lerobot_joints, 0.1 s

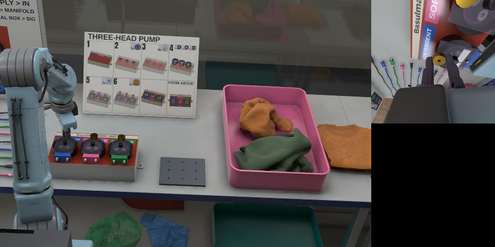R joints -15 20 -15 114 -7 54 45, 495 19 121, 0 0 -100, -89 -45 0, 22. Torso joints 471. Camera -809 -322 1177, 79 -3 -61, 1 -100 5
{"j1.pos": -14.7, "j2.pos": 20.5, "j3.pos": -15.1, "j4.pos": 114.0, "j5.pos": -7.3, "j6.pos": 54.0, "j7.pos": 44.5, "grip.pos": 31, "t1.pos": 470.5}

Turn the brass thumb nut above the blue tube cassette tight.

{"j1.pos": -19.5, "j2.pos": 21.3, "j3.pos": -22.1, "j4.pos": 113.7, "j5.pos": -3.8, "j6.pos": 54.9, "j7.pos": 68.4, "grip.pos": 0, "t1.pos": 470.6}
